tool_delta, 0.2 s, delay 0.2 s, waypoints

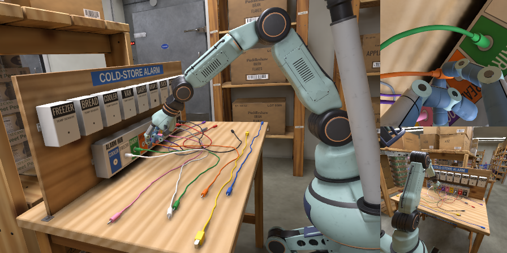R -174 300 922, -55 81 19, -77 -58 26, 18, tips 0 29 103, 11 0 142, -11 -1 142. Base. Camera 371, -2 26 97, 100 8 0

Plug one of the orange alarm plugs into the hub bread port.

R499509507500500500505t500500500i475497484m525496483 B500500500
